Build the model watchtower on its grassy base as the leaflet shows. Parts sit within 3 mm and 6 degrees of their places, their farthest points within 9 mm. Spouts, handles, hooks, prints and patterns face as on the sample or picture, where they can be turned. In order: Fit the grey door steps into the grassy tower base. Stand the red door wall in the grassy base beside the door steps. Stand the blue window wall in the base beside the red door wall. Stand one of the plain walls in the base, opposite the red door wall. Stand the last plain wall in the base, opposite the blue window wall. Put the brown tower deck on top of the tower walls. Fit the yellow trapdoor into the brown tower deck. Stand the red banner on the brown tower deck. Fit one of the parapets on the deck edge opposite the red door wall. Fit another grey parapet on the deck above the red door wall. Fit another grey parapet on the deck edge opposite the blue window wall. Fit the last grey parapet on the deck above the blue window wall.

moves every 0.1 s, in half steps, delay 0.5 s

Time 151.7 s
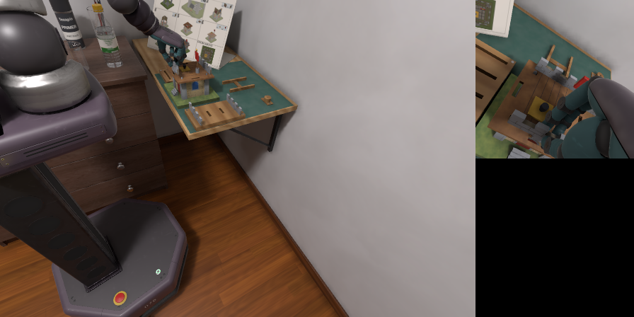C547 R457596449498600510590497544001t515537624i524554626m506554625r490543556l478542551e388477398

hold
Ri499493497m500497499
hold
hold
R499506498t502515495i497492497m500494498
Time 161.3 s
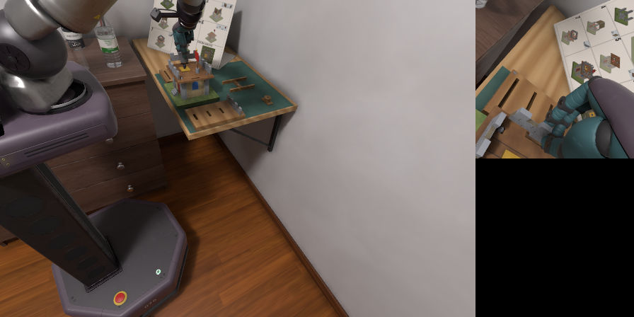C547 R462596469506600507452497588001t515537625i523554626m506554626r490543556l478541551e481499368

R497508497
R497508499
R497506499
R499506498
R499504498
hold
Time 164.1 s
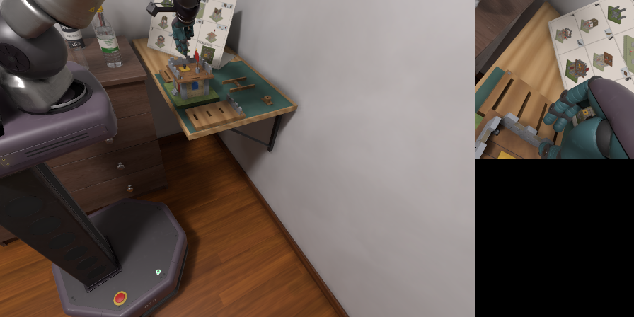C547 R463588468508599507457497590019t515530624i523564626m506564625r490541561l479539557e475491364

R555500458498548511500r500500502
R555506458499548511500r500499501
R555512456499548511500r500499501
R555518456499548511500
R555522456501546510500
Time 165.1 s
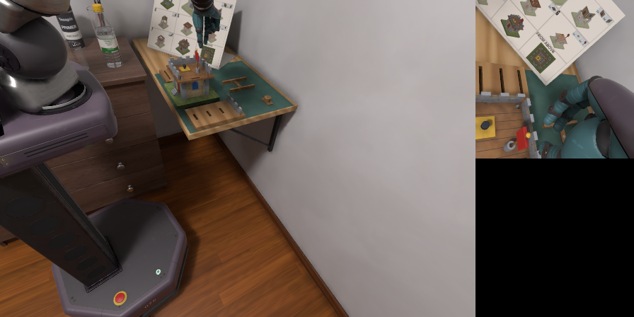C547 R484579452495600503519498598018t515531624i524564626m506564625r490540566l479539560e459479354

R555548456506546511500
R554552454507548508500
R552558455507548508500
R552566455507548508500
R550580455507546508500
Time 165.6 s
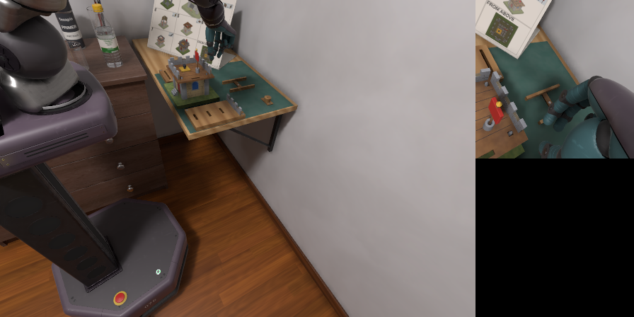C547 R495586444489599508550499587018t515531624i524564626m506564625r490540566l479539560e458478355

R549592458506542506500
R537590466505532503500
R524578477503522501500
R510550486
hold
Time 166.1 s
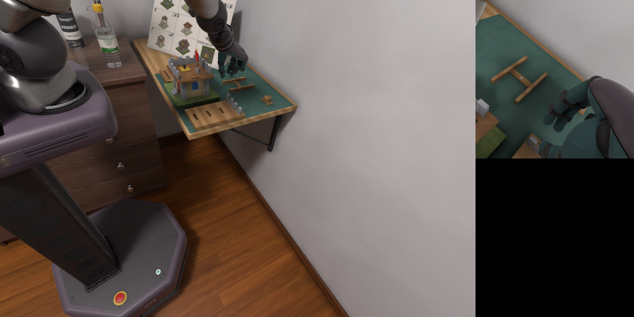C547 R506598435486598517576500565018t515531624i524564626m506564625r490540566l479539560e464482359

hold
hold
hold
R498510501t500505500i500494500m500495500
R498522501
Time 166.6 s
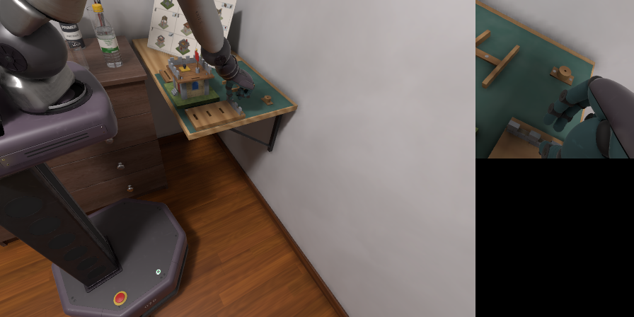C547 R512613430487597522587500549018t515531624i524564626m506564625r490540566l479539560e473489363

R498530501500502500500t500505500i500493500m500495500
R499528498t500505500i500493500m500494500
R499520498t500505500i500493500m500495500
R499514498t500505500i500494499m500494500
Rt500503499i499496498m500499499
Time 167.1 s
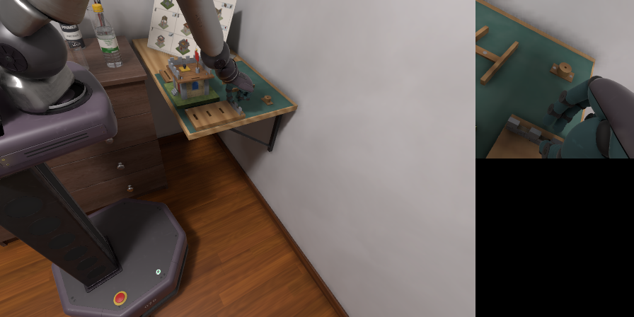C547 R512615430487597522587500549011t515534624i524559626m506560626r490540566l479539560e474490364

Rt501507497i498495498m500498498r500500499l500500499
R497502499t501512495i498494497m499496497r500500497l500500497
Ri498494498l501500497
Rr500500497
Rr500500497l501501498
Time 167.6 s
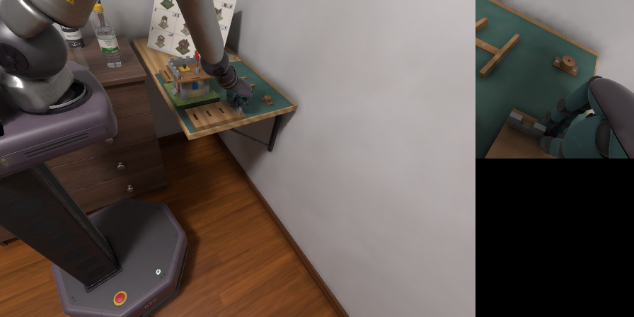C547 R513620430488597522588500548002t515536625i525553626m507554626r490540566l479539560e477493365

R499490498i499493498l500500498
R497474499r500500497l500500498
R494454500502506499500r500500497l500500498
R486438503502516499500
R474436505500528500500t502511497r500501497l500501498
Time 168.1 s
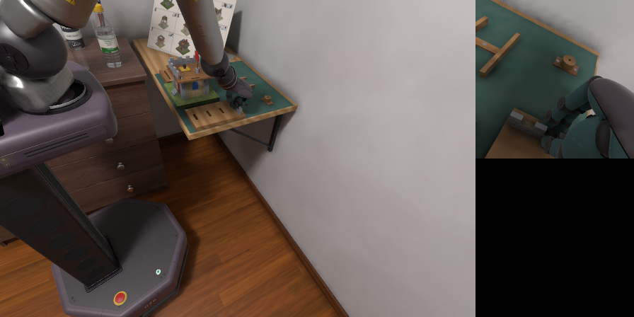C547 R512620430488597522588500548001t515537624i524554626m506555625r490540562l479540556e477493365

R469442508500538500500
R463452510500544500500
R463460510499546498500r500501499l500501499
R463466508499546498500
R463472508499546498500
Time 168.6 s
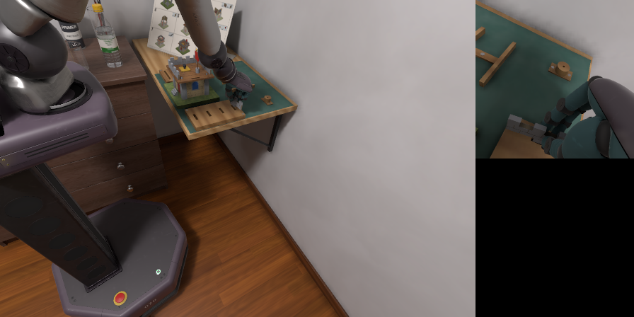C547 R511611430489597524591500542001t514537624i525553626m506555625r490540558l479540553e469486368

R463474508501546497500r499501499e400484574
R463476510501548497500e406490566
R463478510501548497500e416494552
R461482509500548500500e431496538
R461486509500548500500
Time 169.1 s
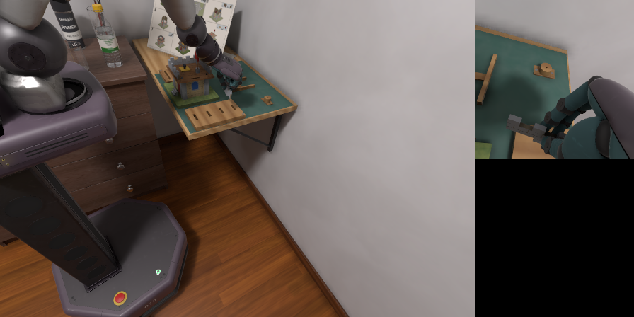C547 R504603433498597526599500511001t514537624i525553626m506555625r490541557l478542552e447476387

R461488509500548500500
R461488509500548500500
R460488507500546500500
R458490508498546501500
R459490510500546500500
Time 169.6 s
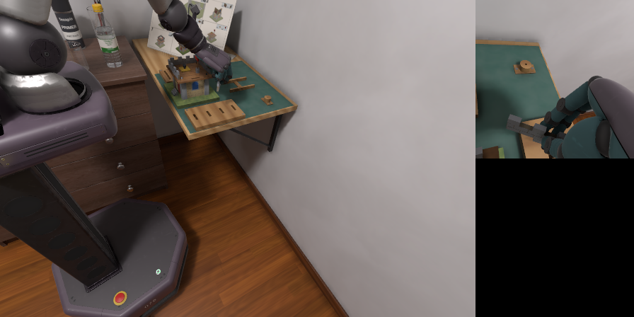C547 R497599435508596526597498478001t514537624i525553626m506555625r490542556l478542551e431475397

R461492509500548500500
R461492511500548500500
R461492511500546500500
R461492511500546500500
R461494511500546500500
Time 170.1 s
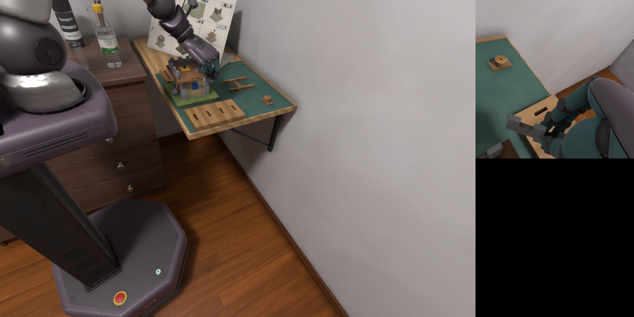C547 R490597437516596522587497450001t514537624i525553626m506555625r490542556l478542551e428475398

R461496511500546500500e494518532
R465498510498542501500e494518532
R470502510498534501500
R479502507500522500500
R488502502500512500500
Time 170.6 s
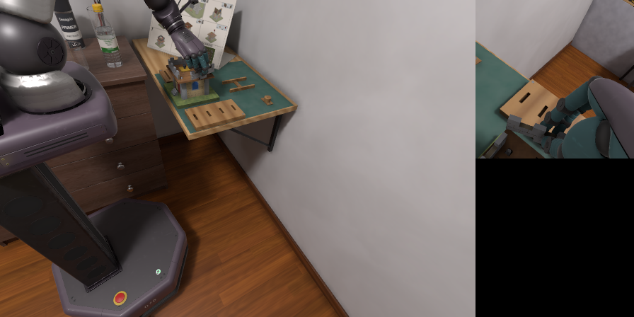C547 R482595440523596515562497422001t514537624i525553626m506555625r490542556l478542551e427478404

R496500499
hold
hold
Rt503511496i498493497m500496499r500501500l500500499
hold
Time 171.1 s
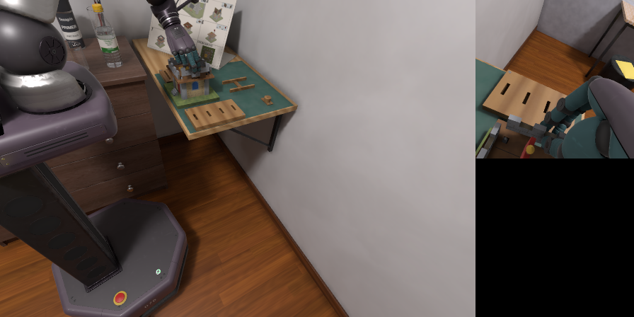C547 R476596442526596509544496410001t514537624i525553626m506555625r490542556l478542551e426481409

hold
R503498495
hold
hold
hold
hold
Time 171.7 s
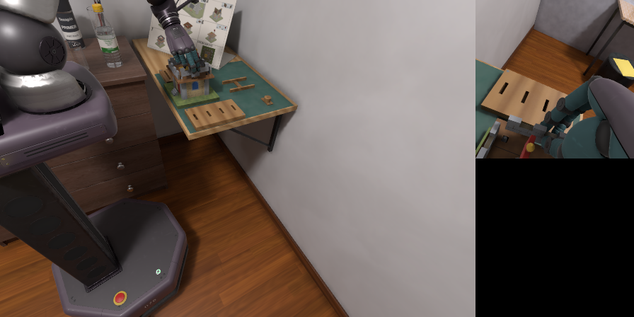C547 R476596442526596508543496410001t515537624i525552626m506555626r490543556l478542551e426481409

R500500500497510503500
R500502500493516504500
R501504502493516504500
R500506500
R499506498498504501500
R499506496
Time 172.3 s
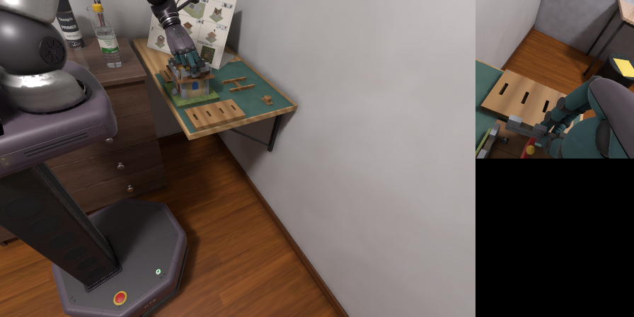C547 R476596442526596508543496410001t515537624i525552626m506555626r490543556l478542551e427481409

R499506498
R499508498
hold
hold
hold
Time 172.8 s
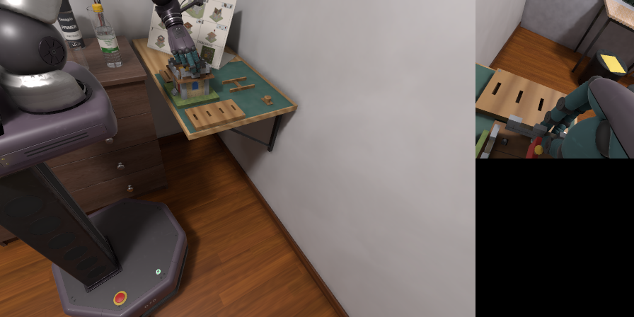C547 R476597442524597503536494407001t515537624i525552626m506555626r490543556l478542551e428484412

hold
R501504497t504516494i497491496m500493496
R501510497t504518493m499492495
R501514497t504519493
R499514498i497490496m499493496
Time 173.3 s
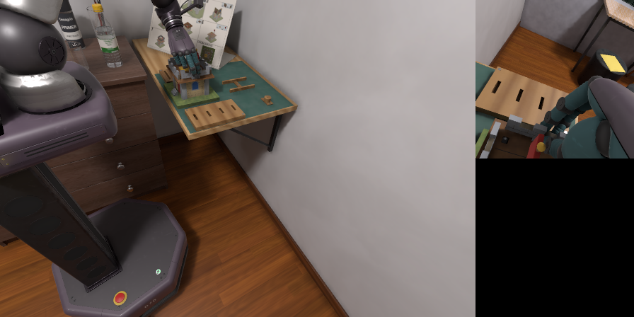C547 R476598442524597503536494407001t515537624i525552626m506555626r490543556l478542551e429484413

R499510496t504518494
hold
R499506496499500503500
hold
hold
hold
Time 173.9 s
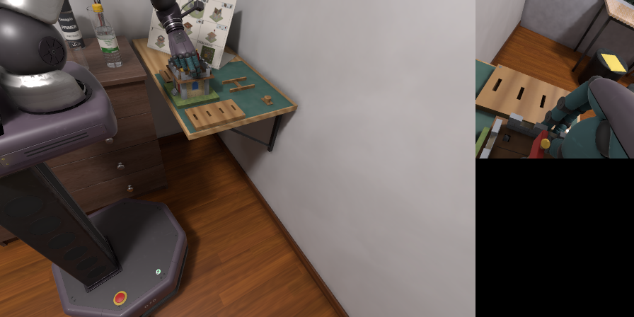C547 R476600442524597503535494407001t515538624i524553626m506555625r490543556l478542551e429485414

R499502496t502509497i499495498m500496498
R499500496t499500500i500499500m500499500
Rt500498500i500502500m500502500
R499496498t500496500i500504500m500504500
R499482498t500490500i501513500m500511500r500499502l500499501
R499466496t500478499i500525499m500521500r500498504l501498505
R494448487t500483500i499519499m500517500r500499503l501499504
R485434475t500490500r500499506l501498504
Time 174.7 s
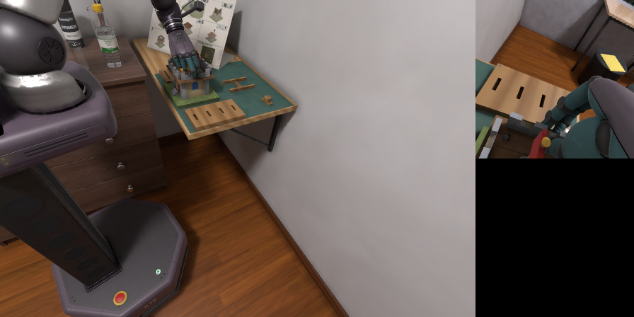C547 R476600442523597502536494407003t515537624i524554626m506555625r490543556l478542551e429485414

R478416465i499502500l501499504
R471402459r500499505l501499504
R469392458r500500502
R469390458r500500502
R468394460l500500501
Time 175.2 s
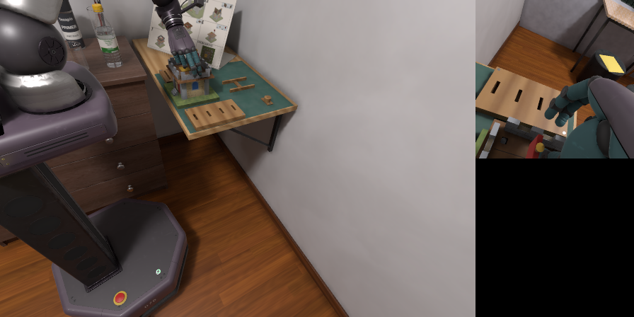C547 R476595442523597502536494407043t515517624i524576625m506575625r490541560l478540555e428481409

R471406463
R475436468
R479470475
R486506484
R492526490e494504513
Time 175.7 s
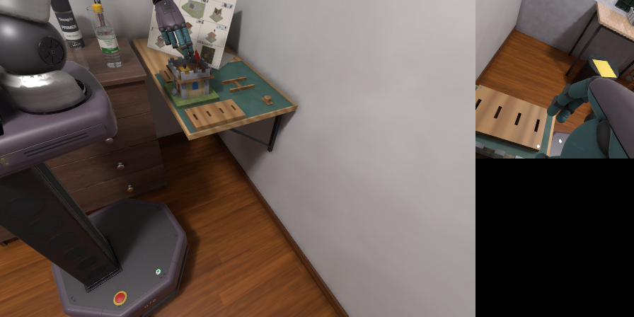C547 R470575434523597502536494407045t515517624i523577625m506577625r490541565l479539559e422471391

R498528494
hold
hold
hold
hold
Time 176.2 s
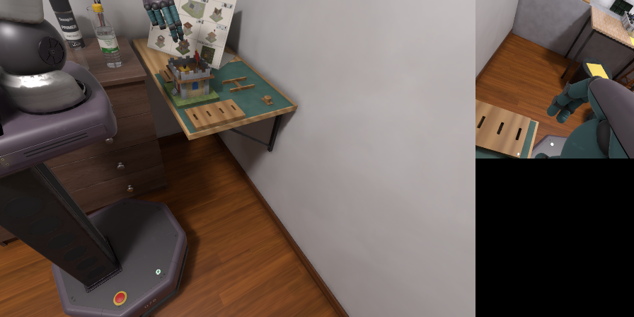C547 R465566429523597502536494407045t515517624i523577625m506577625r490541566l479539559e419468384

hold
hold
hold
hold
hold
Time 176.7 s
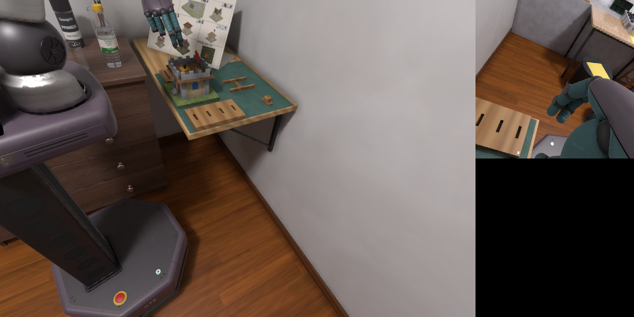C547 R465569429523597502536494407045t515517624i523577625m506577625r490541566l479539559e419469385

hold
hold
hold
hold
hold
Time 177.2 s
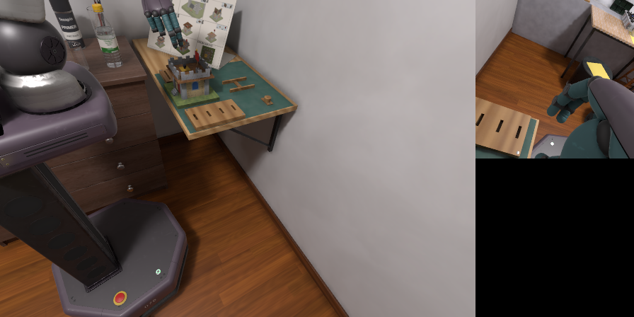C547 R465569429523597502536494407045t515517624i523577625m506577625r490541566l479539559e419469385

done
